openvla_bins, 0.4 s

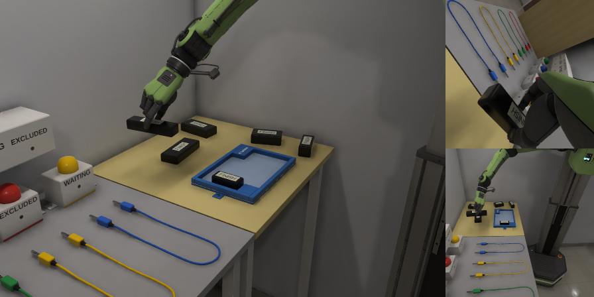R -180 -70 1071, -40 75 52, -41 36 -84, 20, tips 15 22 124, 16 70 125, 6 45 63, -10 43 56. Base. Camera 546, 1 -91 -42

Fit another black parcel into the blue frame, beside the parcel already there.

130 128 128 136 133 127 15 128 131 127 128 124 127 128 128 128 128 128 128 128 128 128
